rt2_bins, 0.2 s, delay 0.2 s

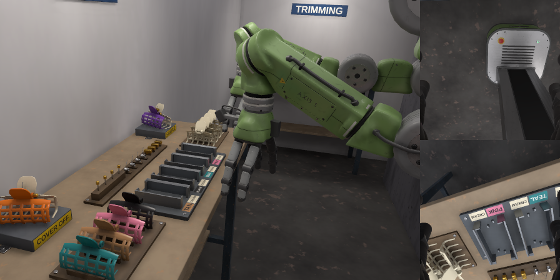R 512 -109 1015, 1 0 -100, 0 100 0, 126, tips 18 -74 147, 18 74 147, -18 74 147, -18 -74 147. L 322 213 1012, 0 -1 -100, 0 -100 1, 126, tips 18 74 147, 18 -74 147, -18 -74 147, -18 74 147. Base. Camera 59 807 1333, 49 -80 -35, -84 -54 4

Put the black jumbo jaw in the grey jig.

0 129 127 127 128 128 128 0 128 128 128 128 128 128 128 128 128 128 128 128 129 127 128 128 128 128 0 128 128 128 128 128 128 128 128 128 128 128 128 159 98 146
